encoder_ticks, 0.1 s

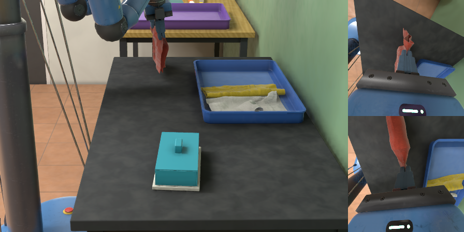R joints -39 15 103 -4 -109 143, 449 59 158, 16 4 -99, 95 -28 14, 2. L joints 6 10 109 9 -113 -108, 500 226 158, 12 -14 -98, 95 -27 15, 2. Torso joints 741. Base. Camera -452 -1767 673, 43 82 -38, 89 -46 1
1608,2217,3219,1998,806,3673,2,2115,2162,3293,2153,763,819,2,741,0,0,2048

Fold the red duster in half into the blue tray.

1642,2238,3231,1983,801,3545,0,2117,2166,3326,2189,760,920,0,741,0,0,2048
